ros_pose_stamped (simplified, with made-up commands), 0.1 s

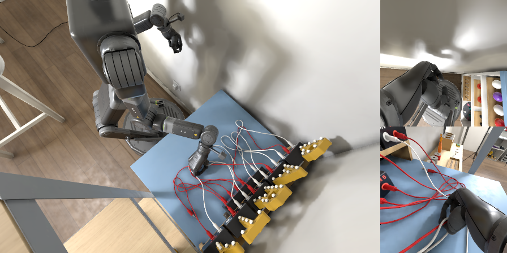R 192 -525 4, 18 -38 -91, -94 -34 -4, 0, tips 17 39 106, 20 49 107, 6 45 63, -10 43 56, -22 42 51. L 261 114 110, 3 -64 -77, -54 -66 53, 8, tips 18 -31 106, 18 -63 108, 7 -44 74, -10 -41 66, -21 -39 60. Base. Camera 77 -608 940, 13 33 -94, 95 -30 3
right_pose: {position: {x: 0.1923, y: -0.5249, z: 0.0037}, orientation: {x: 0.798, y: -0.563, z: 0.186, w: 0.108}}
right_gripper: {position: 0.0000}
right_thumb: {thumb_x: 0.0175, thumb_y: 0.0389, thumb_z: 0.1059}
right_index: {index_x: 0.0195, index_y: 0.0493, index_z: 0.1070}
right_middle: {middle_x: 0.0064, middle_y: 0.0448, middle_z: 0.0626}
right_ring: {ring_x: -0.0097, ring_y: 0.0434, ring_z: 0.0555}
right_little: {little_x: -0.0219, little_y: 0.0419, little_z: 0.0509}
left_pose: {position: {x: 0.2606, y: 0.1142, z: 0.1100}, orientation: {x: 0.904, y: -0.260, z: 0.109, w: 0.322}}
left_gripper: {position: 0.0077}
left_thumb: {thumb_x: 0.0175, thumb_y: -0.0307, thumb_z: 0.1063}
left_index: {index_x: 0.0182, index_y: -0.0630, index_z: 0.1082}
left_middle: {middle_x: 0.0065, middle_y: -0.0437, middle_z: 0.0737}
left_ring: {ring_x: -0.0098, ring_y: -0.0406, ring_z: 0.0659}
left_little: {little_x: -0.0213, little_y: -0.0388, little_z: 0.0595}
base: {forward: 0.0000, left: 0.0000, turn_left: 0.000}

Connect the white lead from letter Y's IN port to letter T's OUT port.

right_pose: {position: {x: 0.1915, y: -0.5244, z: 0.0033}, orientation: {x: 0.797, y: -0.563, z: 0.188, w: 0.108}}
right_thumb: {thumb_x: 0.0178, thumb_y: 0.0437, thumb_z: 0.1036}
right_index: {index_x: 0.0199, index_y: 0.0460, index_z: 0.1053}
right_middle: {middle_x: 0.0063, middle_y: 0.0446, middle_z: 0.0628}
right_ring: {ring_x: -0.0099, ring_y: 0.0437, ring_z: 0.0554}
right_little: {little_x: -0.0217, little_y: 0.0418, little_z: 0.0509}
left_pose: {position: {x: 0.2603, y: 0.1145, z: 0.1100}, orientation: {x: 0.904, y: -0.260, z: 0.109, w: 0.322}}
left_gripper: {position: 0.0078}
left_thumb: {thumb_x: 0.0180, thumb_y: -0.0307, thumb_z: 0.1061}
left_index: {index_x: 0.0182, index_y: -0.0637, index_z: 0.1082}
left_middle: {middle_x: 0.0065, middle_y: -0.0430, middle_z: 0.0737}
left_ring: {ring_x: -0.0099, ring_y: -0.0403, ring_z: 0.0652}
left_little: {little_x: -0.0211, little_y: -0.0388, little_z: 0.0597}
base: {forward: 0.0000, left: 0.0001, turn_left: 0.000}
